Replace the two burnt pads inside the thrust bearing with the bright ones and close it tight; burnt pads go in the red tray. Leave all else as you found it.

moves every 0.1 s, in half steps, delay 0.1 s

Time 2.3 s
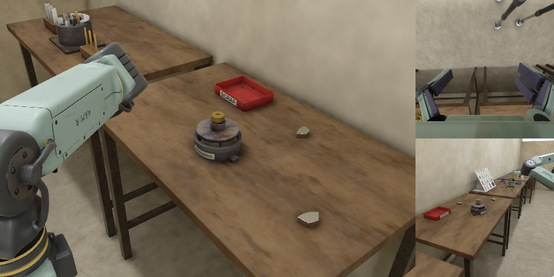C534 R456613312500600500444500583120e460573400

hold
B503501500
B511503501
B522506502
B533509503
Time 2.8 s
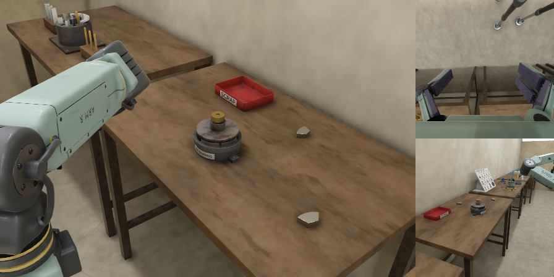C534 R458613315500600500444500583120e461573401

B544511504
B552513505
B558516506
B563517506
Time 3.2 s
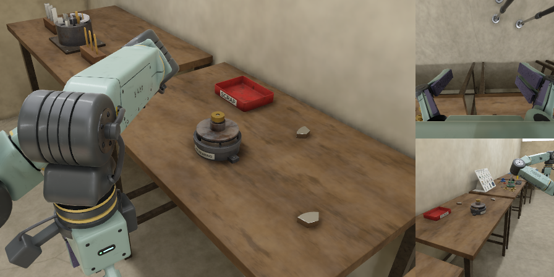C534 R471613331500600500443500582120e472573416

B565518506
B565517506
B562517506
B560516506
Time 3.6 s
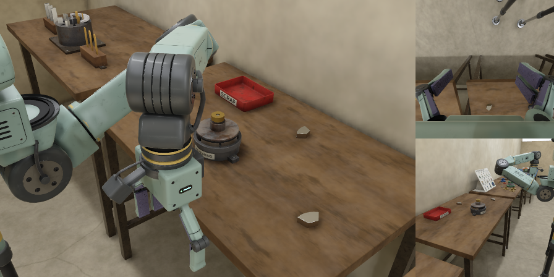C534 R490613355500600500442500581120e489573440

B554514506
B548513505
B539511504
B528508502
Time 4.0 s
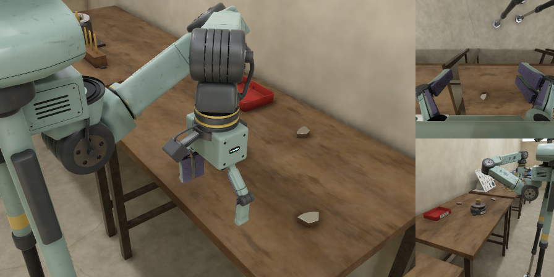C534 R505613375500600500440500580120e503573461

B517504501
hold
hold
hold
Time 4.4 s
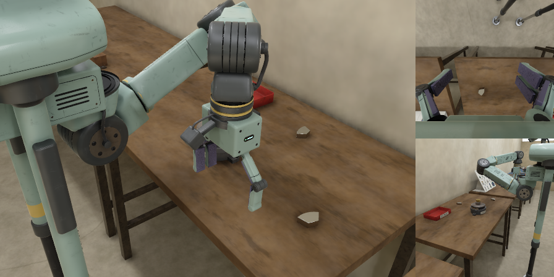C534 R509613381500600500440500580120e509573468

hold
hold
hold
R501500502500500500460
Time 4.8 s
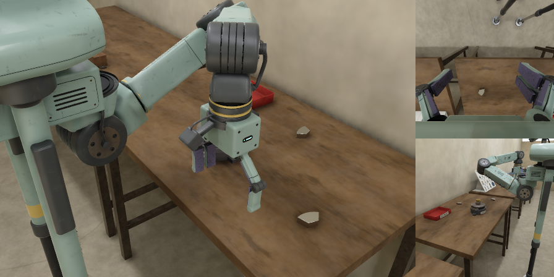C534 R509613380500600500440500580120e508573468

R505506511500500500460
R509514524500502500460
R518526547500504500460
R527536569500506500462
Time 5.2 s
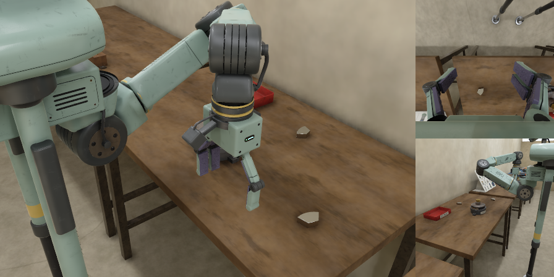C534 R510615384500600500441500581103e508575470

R535546590500508500500e447540581
R538548606500508500500e422532590
R532542614500508500500e405520587
R525536618500510500500e392510578
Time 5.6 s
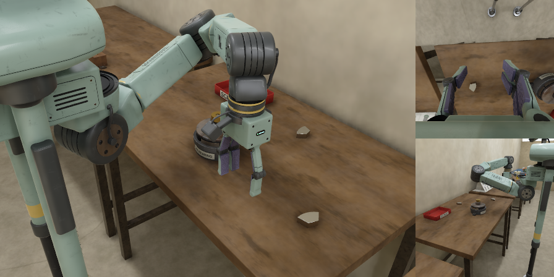C534 R517625404499600499445500584069e497584486

R516524625502510499500e385506570
R506510625502510499500e377496557
R495496629502510499500e377504549
R484486628502510499500e373496536
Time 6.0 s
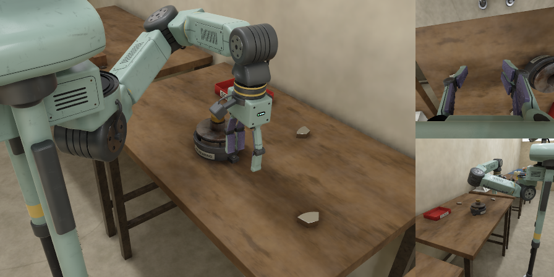C534 R520629430499600499452500588070e474586502

R476476624502510499500e373486521
R471466621502510499500e375476508
R469462620502510499500e387484500
R468464616502508499500e398484493
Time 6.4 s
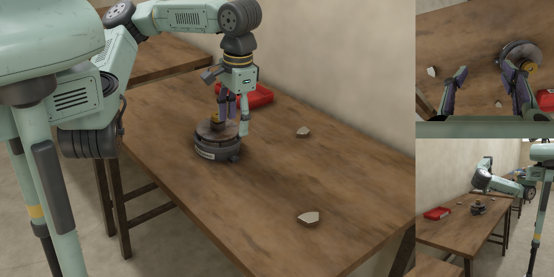C534 R515623456500600499458501591070e446585507

R471470605502508501500e422490492
R474474589502508501500e437478485
R483484563e456480486
R490494536500502500500e477492492
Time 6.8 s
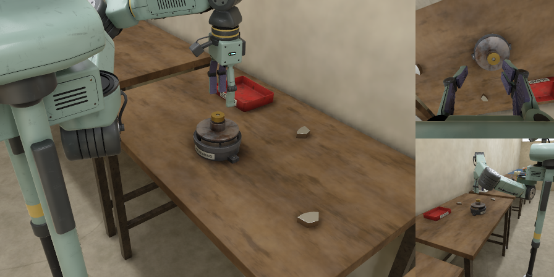C534 R509617477500600500464500593070e428582506

R496500516e493502498
hold
hold
R502498499
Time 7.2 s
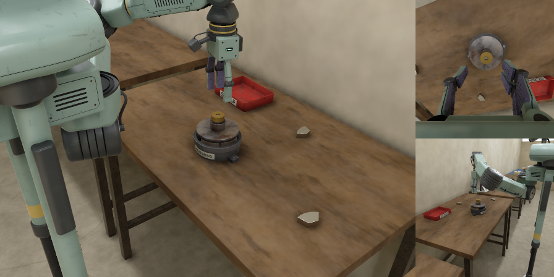C534 R508617481500600499464501593070e425581505

R500500500502500499483
R498510501
R496520499
R494538502
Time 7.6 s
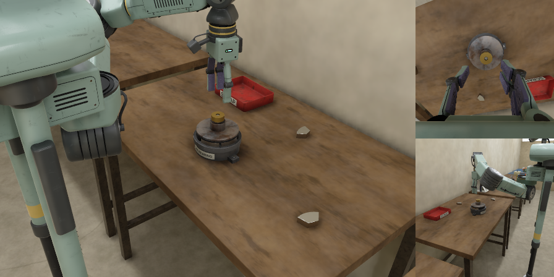C534 R508618481500600500464500593060e425582505

R492554502
R492562502
R496558501
R498546499
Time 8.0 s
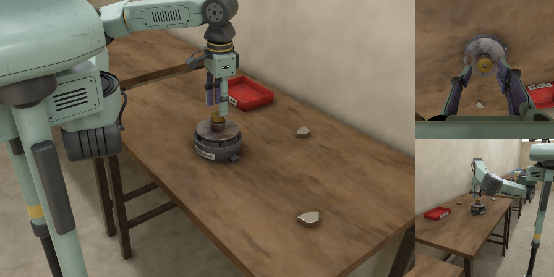C534 R507630481500600500464500593053e422587506

R498528499
R500512500
R501504502
hold
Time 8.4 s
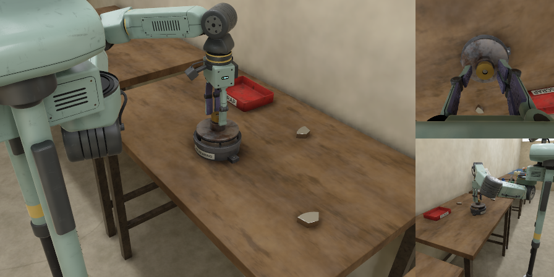C534 R506635481500600500464500593053e421591507

hold
R500500500500498500500
R500500500500496500460
R500500500500498500460
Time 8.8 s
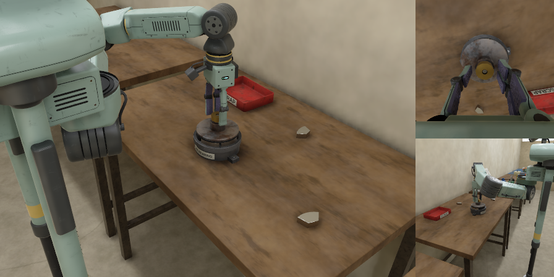C534 R506635481500600500463500593053e421591507

R498500501500500500460
R500500500500500500460
R500500500500500500460
R500500500
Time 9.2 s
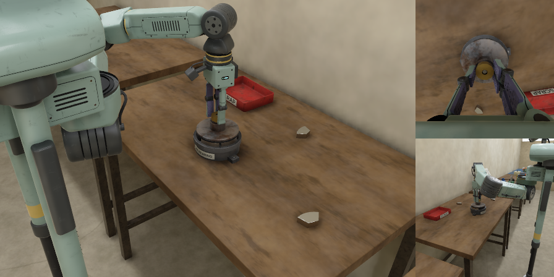C534 R506635481500600500463500593034e421591507

hold
hold
R500500500500496500500
R500500500500474500500
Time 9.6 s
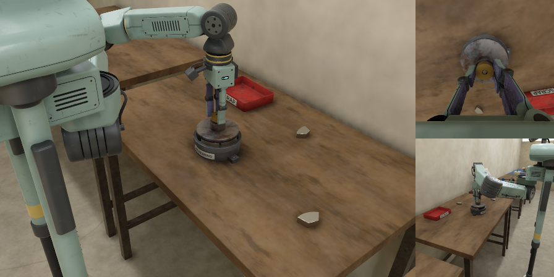C534 R506635481500600500463500593034e421591507

R500500500500450500500e495472491
R500500500500438500500
R500500500500436500500
R500500500500430500500
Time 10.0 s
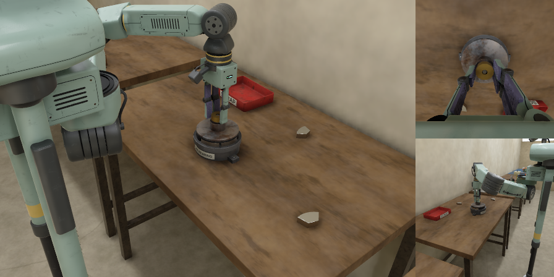C534 R506635481500600500434500575034e420587506

R500498500500422500500
R500498500500408500500e497476490
R500498500500392500500e498482492
R500498500500386500500e500498500
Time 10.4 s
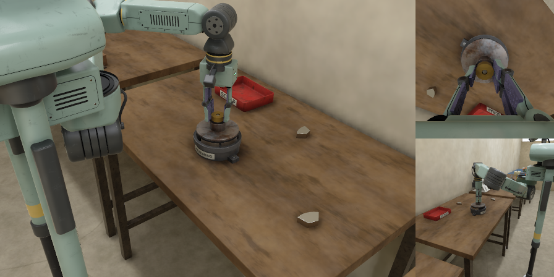C534 R506635481500600500402500522034e419581503

R500498500500384500500e500498500
R500498500500386500500e500500500
R500498500500382500500e500502500
R501498502499382498500e497496497
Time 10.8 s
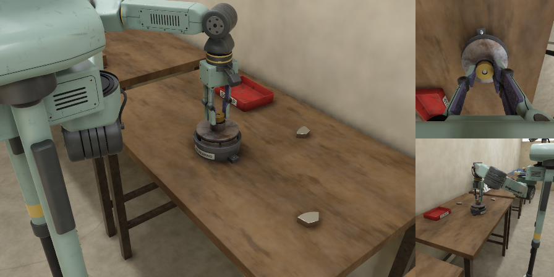C534 R506635481500600500419500441034e419580503

R500498500499384498500e498502501
R500498500500384500500e500498500
R500496500500382500500e500500500
R500496500500384500500e500500500
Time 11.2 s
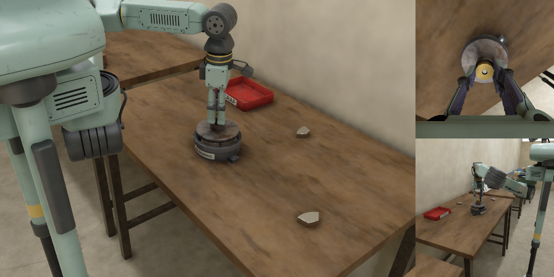C534 R506635481500600500492500400034e419580503

R500496500500386500500e499496498
R500496500500384500500e500500500
R500496500500384500500e499494498
R500496500500382500500e500500500
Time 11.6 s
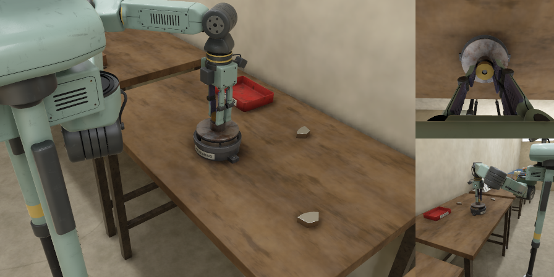C534 R506635481500600500569500428034e419580503

R500496500500382500500e499496498
R500496500500384500500e500500500
R500496500502388499500e500500500
R500496500500398500500e500500500
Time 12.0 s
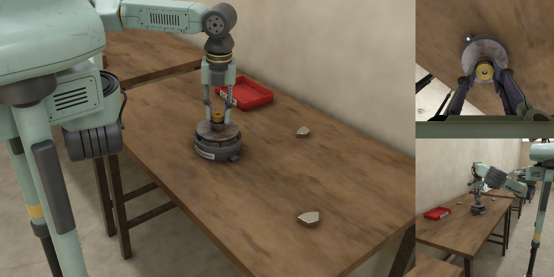C534 R506635481500600500600500505034e419579503

R500496500500418500500
R500496500500452500500
R500496500500482500500
hold
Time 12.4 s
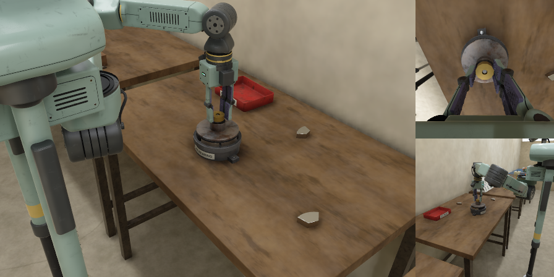C534 R506635481500600500586500551034e418577502

hold
R500500500
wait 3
R500500500500500500510
R500500500500500500509
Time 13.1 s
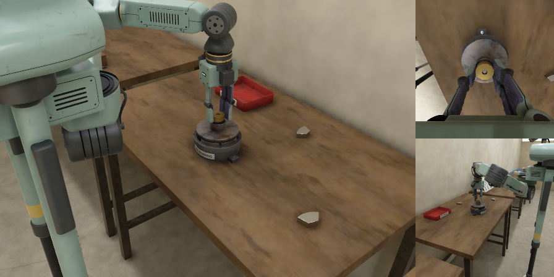C534 R506635481500600500586500552034e418577501

hold
hold
R500500500500502500500
R500498500500526500500
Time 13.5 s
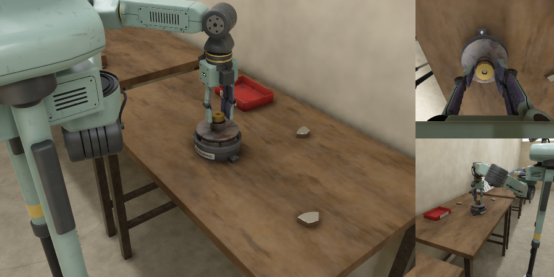C534 R506635481500600500586500552043e418577502

R500496500500558500500
R499498498500586500500
R499500498500606500500
R500500500500612500500e515554521
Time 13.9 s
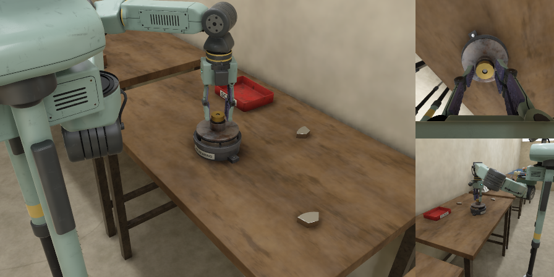C534 R506634481500600500600500506043e419582504

R500500500500614500500e508532512
R500502500502614499500e506514505
R500500500502614499500e500500500
R500500500500616500500e502504501
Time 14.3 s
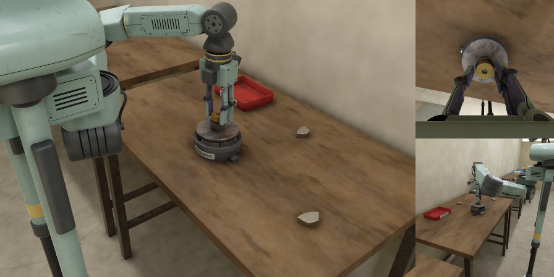C534 R506634481500600500572500430043e421589506

R500500500501616502500e499492498
R500502500500618500500e502506501
R500500500500618500500e498498499
R500500500500616500500e500500500
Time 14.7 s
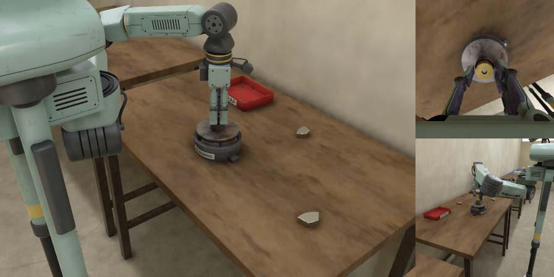C534 R506635481500600500494500400043e421589506

R500500500500614500500e499496498
R500500500500616500500e502506501
R500500500500616500500e500500500
R500500500500616500500e499494498
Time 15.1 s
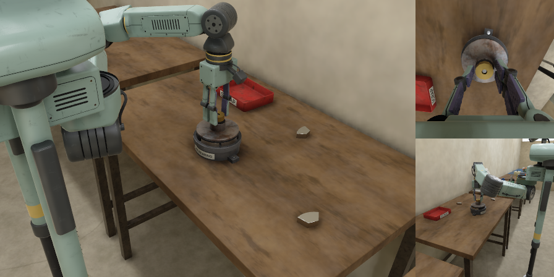C534 R506634481500600500422500438043e421589506

R500502500501616502500e500496500
R500502500500616500500e500502500
R500500500500616500500e501506502
R500500500500616500500e498496499
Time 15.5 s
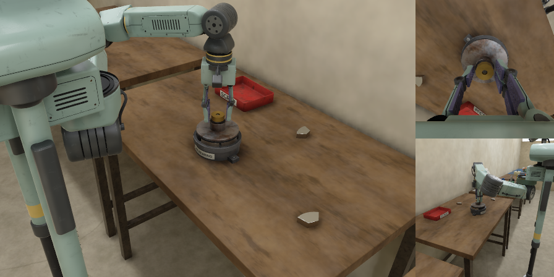C534 R506635481500600500402500518043e421589506

R500500500500616500500e502504501
R500500500500616500500e499496498
R500500500500614500500e502506501
R500500500500602500500
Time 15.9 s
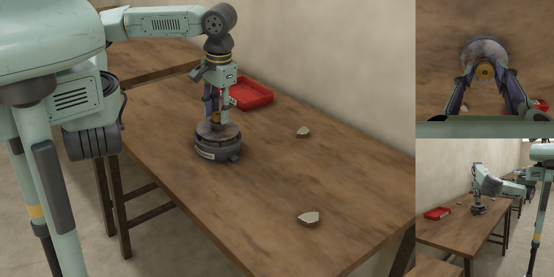C534 R506635481500600500448500586043e421589506

R500500500500586500460
R500502500500554500460
R500500500502522499460
R500500500500504500461
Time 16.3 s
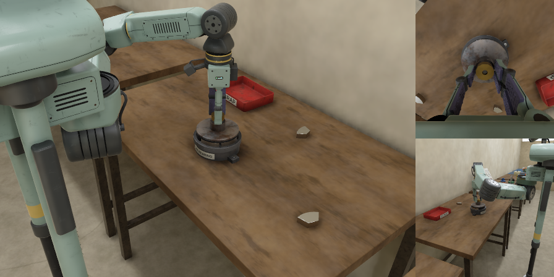C534 R506635481500600500498500600035e422595508

hold
hold
R500500500500498500500
R500500500500474500500
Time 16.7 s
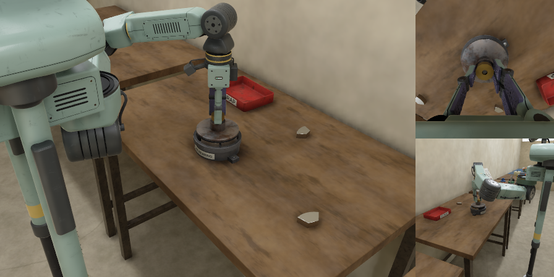C534 R506635481500600500498500600034e423595508

R500500500500442500500e493470492
R500498500500414500500
R500498500500396500500
R500498500500388500500e485444479
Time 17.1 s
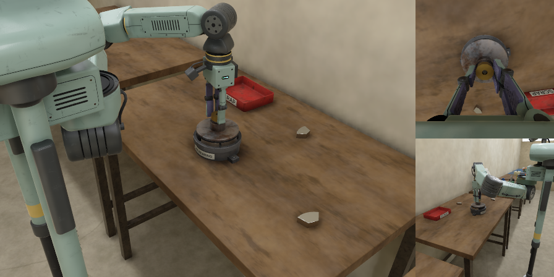C534 R506635481500600500453500588034e421590507

R500498500500382500500
R500498500500384500500e497472488
R500498500500384500500e498486494
R500498500500382500500e500500500
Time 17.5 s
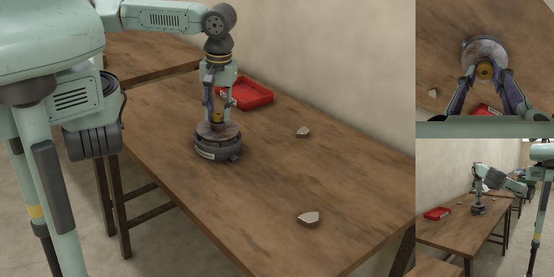C534 R506635481500600500403500523034e419580503

R500498500500384500500e500500500
R500498500500382500500e500498500
R500498500500384500500e501502502
R498496501500384500500e498496499
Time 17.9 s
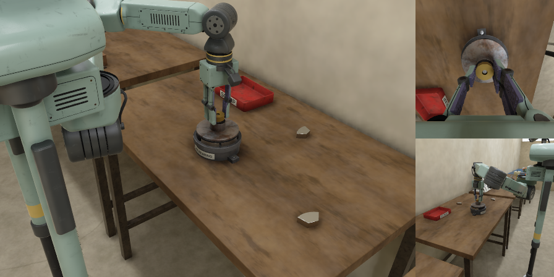C534 R506635481500600500419500441034e419580503

R498496501500384500500e498502501
R498496501500386500500e497494497
R498496501500386500500e498498499
R498496501500380500500e498500501
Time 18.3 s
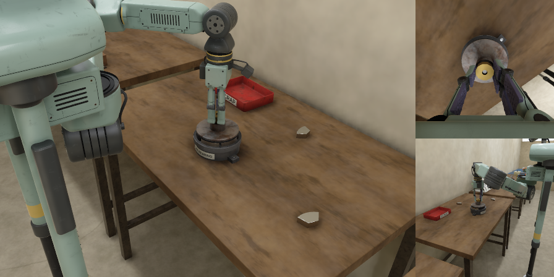C534 R506635481500600500490500401034e419580503

R498496501500382500500e498496499
R498496501500382500500e498500499
R498496501500382500500e497494497
R498496499500386500500e500500500
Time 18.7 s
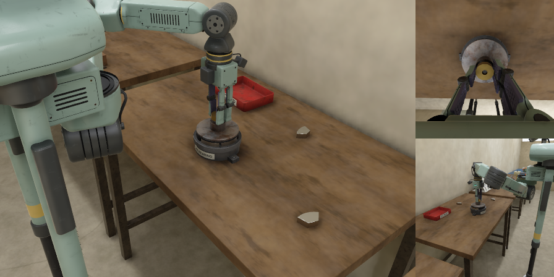C534 R506635481500600500569500428034e419580503

R498496499500384500500e499498498
R498494499500384500500e499498498
R498494499500384500500e499506502
R499494498500384500500e499492496
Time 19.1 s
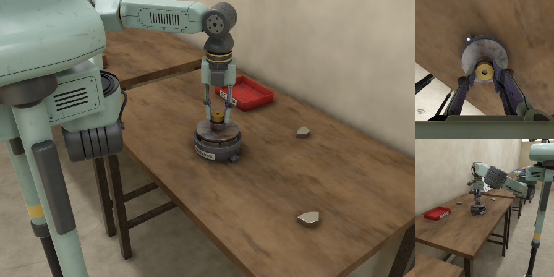C534 R506635481500600500600500504034e419579502

R499494498500384500500e499490496
R499494498500396500500e499490496
R499494498500412500500
R499494498500446500500
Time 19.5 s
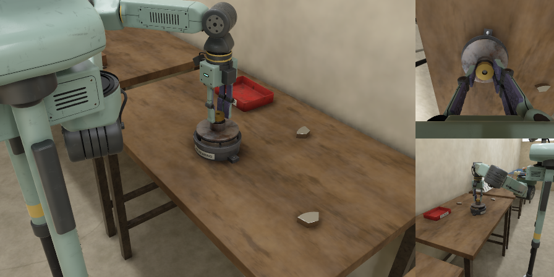C534 R506635481500600500567500574034e418578502

R500494500500478500500
hold
hold
R500500500
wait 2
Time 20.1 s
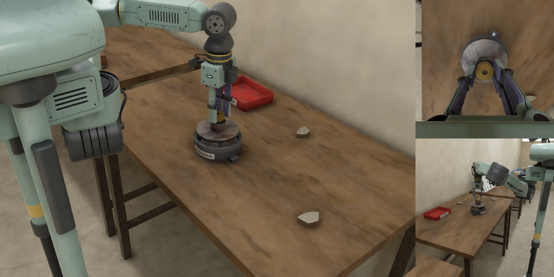C534 R506635481500600500554500584034e418575500

hold
R500500500500500500510
R500500500500500500509
hold
hold
